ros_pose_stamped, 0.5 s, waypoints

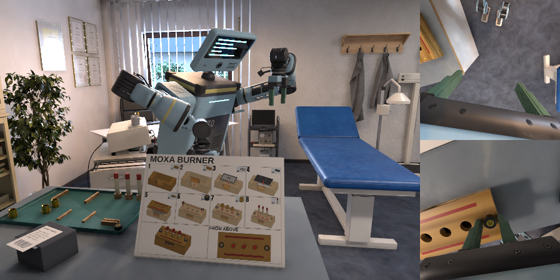R 342 -397 99, -1 0 -100, -90 -44 1, 33. L 428 60 373, 0 0 -100, 0 100 0, 110. Base. Camera 1073 -1267 512, -61 77 -21, 79 62 -1
right_pose: {position: {x: 0.3424, y: -0.3968, z: 0.0988}, orientation: {x: 0.848, y: -0.531, z: -0.002, w: 0.003}}
right_gripper: {position: 0.0327}
left_pose: {position: {x: 0.4279, y: 0.0603, z: 0.3735}, orientation: {x: 0.000, y: -1.000, z: 0.001, w: 0.000}}
left_gripper: {position: 0.1100}
base: {forward: 0.0000, left: 0.0000, turn_left: 0.000}

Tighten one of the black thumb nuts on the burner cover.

right_pose: {position: {x: 0.3422, y: -0.3969, z: 0.0985}, orientation: {x: 0.999, y: -0.032, z: -0.001, w: 0.000}}
left_pose: {position: {x: 0.4280, y: 0.0603, z: 0.3734}, orientation: {x: 0.000, y: -1.000, z: 0.001, w: 0.000}}
